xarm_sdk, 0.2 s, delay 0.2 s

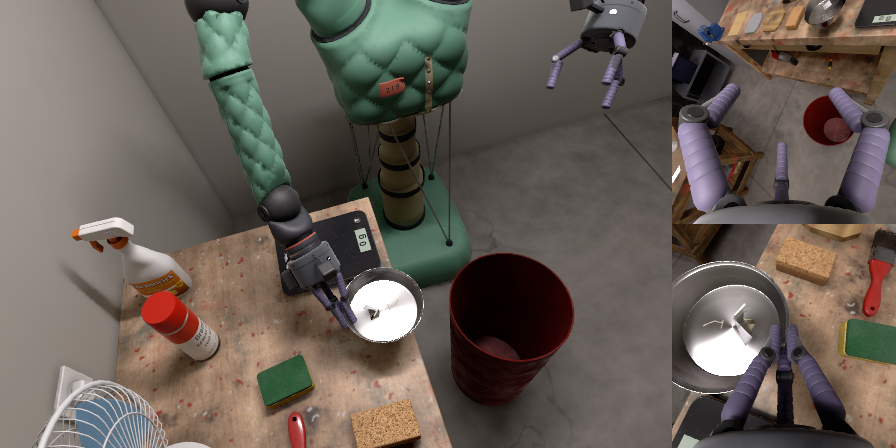R 730 -295 962, 73 25 -64, 61 -65 44, 7. L 555 193 1179, 63 -58 -51, -72 -69 -10, 102. Camera 1074 -251 1728, -59 -2 -81, 21 96 -17
right.set_servo_cartesian([730.5, -295.3, 961.5, 145.3, -38.9, 66.6])
right.set_gripper_position(62)
left.set_servo_cartesian([554.6, 192.6, 1178.9, -168.5, -58.6, -56.1])
left.set_gripper_position(850)

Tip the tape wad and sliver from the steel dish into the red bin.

right.set_servo_cartesian([730.2, -177.2, 942.5, 144.0, -38.5, 86.1])
right.set_gripper_position(3)
left.set_servo_cartesian([554.7, 192.6, 1178.9, -168.4, -58.6, -56.2])
